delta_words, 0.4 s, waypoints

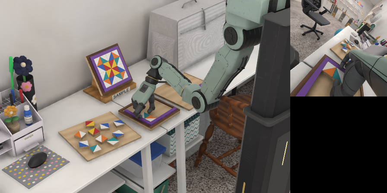R 7 1255 1857, 0 100 0, -68 0 -73, 27, tips 23 24 129, 23 86 130, 8 54 76, -13 52 67. Base. Camera 1283, 0 53 85, 100 -1 0

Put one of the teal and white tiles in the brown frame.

R left 2 up 8 near 1 tipaway 0 open 1t500500500i500504501m500500501r500500501 B500500500
